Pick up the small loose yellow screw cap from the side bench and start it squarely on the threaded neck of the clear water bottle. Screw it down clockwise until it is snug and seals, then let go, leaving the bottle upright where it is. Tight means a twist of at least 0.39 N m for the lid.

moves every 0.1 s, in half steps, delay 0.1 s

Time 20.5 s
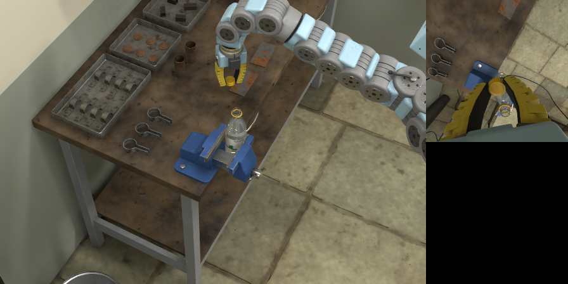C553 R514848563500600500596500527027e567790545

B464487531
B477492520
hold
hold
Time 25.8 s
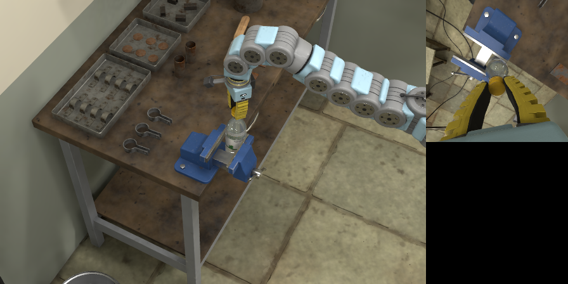C553 R517855548500600500468500595025e571799533

hold
R500500500
R498500499500504500540
R498500499500504500540
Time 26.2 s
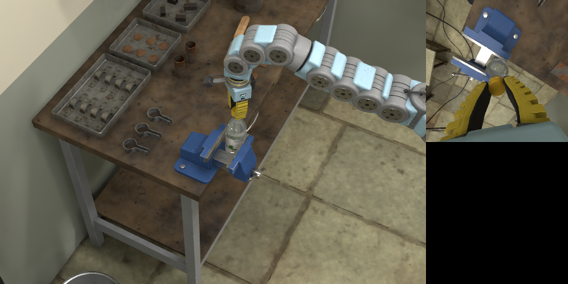C553 R517855548500600500468500595025e571796533

R498498499500504500540
R498494499500504500540
R502494501500502500540
R502486501500502500530
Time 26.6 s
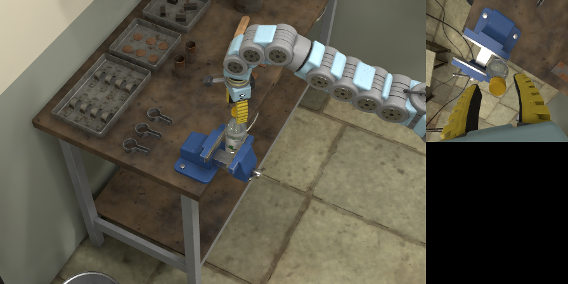C553 R517855548500600500470500595074e571795533

R501472503500504500500
R503450509500506500500
R511434519500508500500
R524438540498510499500
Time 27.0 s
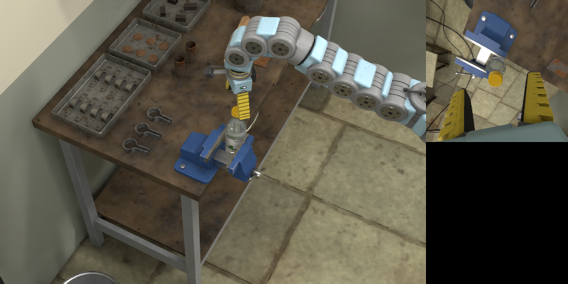C553 R518844550499600500474499597092e572789534

R534452561498510499500
R535470562500508500500
R528486548
R515496524501502498500
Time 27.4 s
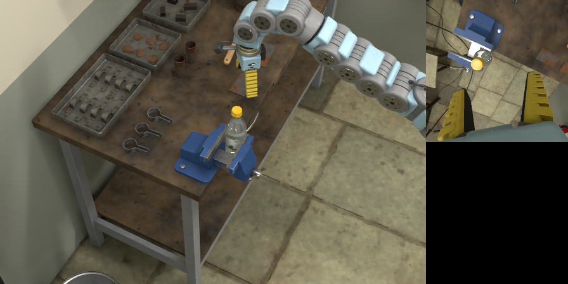C553 R525837562499600500480500598092e577782541

R504498508
hold
R502500501500500500500
hold
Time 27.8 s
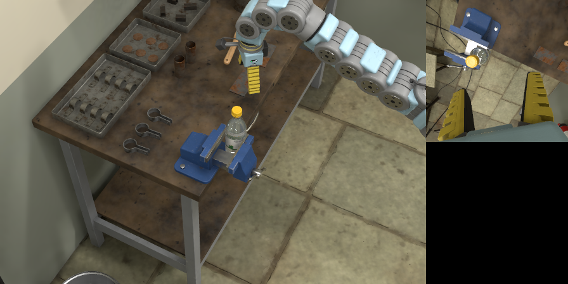C553 R526837563500600500480500598092e577781541

hold
hold
hold
hold
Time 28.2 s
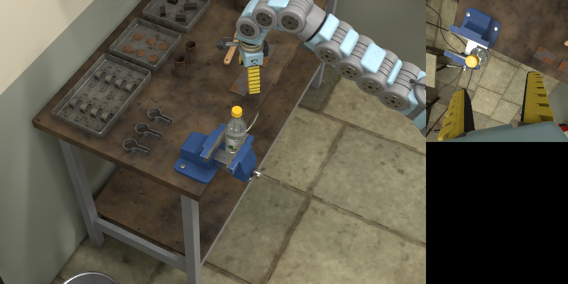C553 R526837563500600500480500598092e577781541

hold
hold
hold
hold
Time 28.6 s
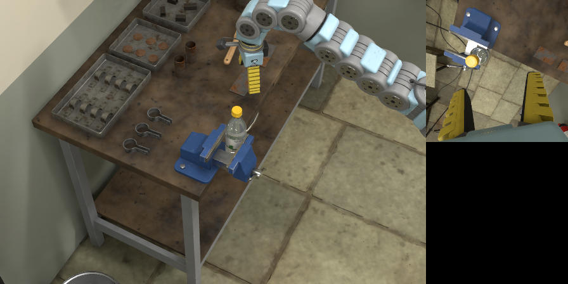C553 R526837563500600500480500598092e577781541

done
